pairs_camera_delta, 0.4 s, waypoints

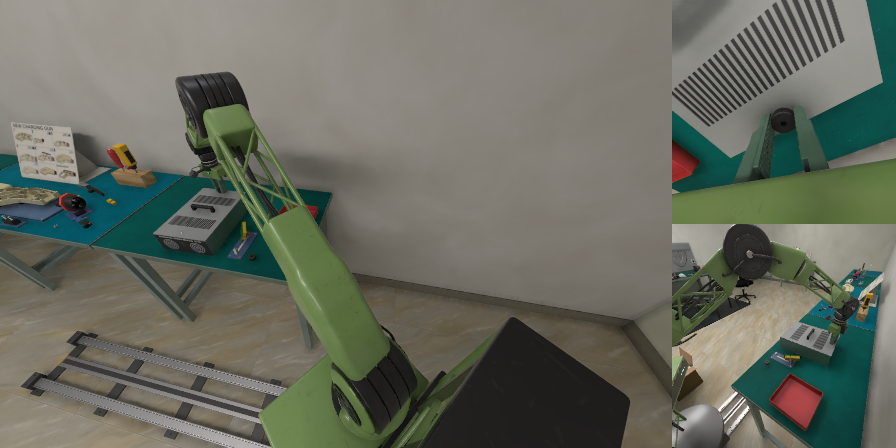R -539 -151 1063, 0 74 67, -89 -31 34, 26. Camera 693, 0 -74 -67

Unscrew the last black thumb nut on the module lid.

position x=+0 y=+0 z=-2 rotation rx=+0.5 ry=-28.4 rz=-26.0 grip=-10
